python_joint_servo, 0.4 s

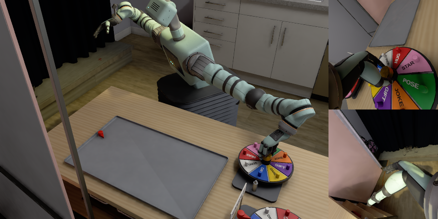R joints 5 91 56 140 -127 90 -67, 470 -286 211, 61 68 -42, 58 -74 -34, 81, tips 13 -10 103, 18 89 104, 3 90 105. L joints -25 71 97 50 129 -132 -12, 160 778 77, 0 0 -100, -100 -4 0, 23, tips 13 -15 104, 12 -64 105, 6 -36 57. Torso joints 88. Base. Camera 824 1358 881, -33 -74 -59, -91 42 -2
right.servo_j([0.087, 1.585, 0.983, 2.443, -2.217, 1.577, -1.171])
right.gripper.move(0.081)
right.move_thumb(0.013, -0.010, 0.103)
right.move_index(0.018, 0.089, 0.104)
right.move_middle(0.003, 0.090, 0.105)
left.servo_j([-0.444, 1.236, 1.696, 0.874, 2.260, -2.299, -0.214])
left.gripper.move(0.023)
left.move_thumb(0.013, -0.015, 0.104)
left.move_index(0.012, -0.064, 0.105)
left.move_middle(0.006, -0.036, 0.057)
torso.move(0.088)
base.move(0.000, 0.000, 0.000)

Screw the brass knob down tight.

right.servo_j([0.086, 1.585, 0.981, 2.443, -2.217, 1.575, -1.170])
left.servo_j([-0.502, 1.016, 1.622, 1.407, 1.786, -1.910, 0.493])
left.move_index(0.013, -0.065, 0.105)
left.move_middle(0.006, -0.037, 0.061)
